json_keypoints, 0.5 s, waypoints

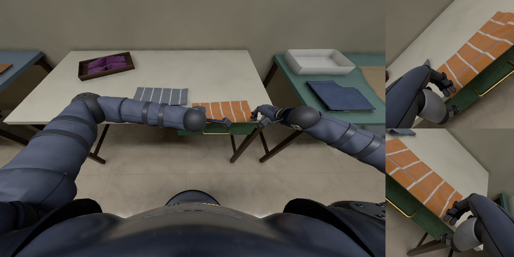R 471 -298 908, 8 2 -100, 98 17 8, 20, tips 15 29 125, 24 64 125, 6 64 125, -10 40 66, -21 40 59. L 465 -34 909, 8 -1 -100, -99 11 -8, 20, tips 15 -29 124, 23 -65 125, 6 -64 125, -10 -40 66, -21 -39 60. Base. Head 0 57. Camera 120 0 1403, 54 0 -84, 0 -100 0
{"right": {"points": [461.5, -300.1, 1027.6, 451.8, -301.4, 906.3, 491.0, -294.8, 909.7], "thumb": [15.4, 29.2, 124.6], "index": [23.6, 64.0, 125.1], "middle": [6.2, 64.3, 125.1], "ring": [-9.9, 40.1, 66.4], "little": [-21.1, 39.5, 59.4]}, "left": {"points": [455.0, -32.8, 1028.2, 445.2, -31.8, 906.9, 485.0, -36.3, 910.3], "thumb": [15.5, -29.4, 124.2], "index": [23.5, -64.6, 125.1], "middle": [6.1, -64.5, 124.9], "ring": [-9.8, -40.1, 66.2], "little": [-21.4, -38.7, 59.7]}, "base": [0.0, 0.0, 0.000], "head": [0.000, 1.001]}

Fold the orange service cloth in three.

{"right": {"points": [452.5, -301.6, 1017.4, 446.8, -302.8, 894.0, 503.0, -293.3, 905.0], "thumb": [15.4, 17.7, 124.6], "index": [23.6, 75.5, 125.1], "middle": [6.2, 75.8, 125.1], "ring": [-9.8, 40.2, 66.8], "little": [-20.8, 39.5, 59.4]}, "left": {"points": [447.5, -32.1, 1018.2, 440.3, -31.6, 894.7, 498.7, -38.2, 905.8], "thumb": [15.5, -17.4, 124.2], "index": [23.5, -76.6, 125.1], "middle": [6.1, -76.5, 124.9], "ring": [-9.8, -40.2, 66.5], "little": [-21.2, -38.7, 59.8]}}
